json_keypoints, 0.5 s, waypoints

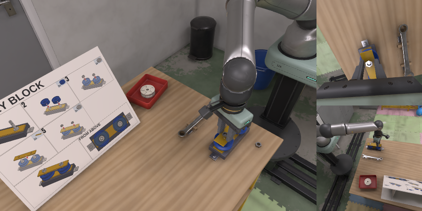R 672 37 79, 0 0 -100, -22 -98 0, 26. Camera 1095 220 662, -46 -52 -72, -70 71 -6
{"arm": {"points": [672.1, 36.7, 199.2, 676.6, 59.2, 79.2, 666.4, 14.1, 79.2]}}

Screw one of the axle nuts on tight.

{"arm": {"points": [672.2, 37.2, 199.5, 674.7, 53.4, 79.5, 668.9, 20.7, 79.6]}}
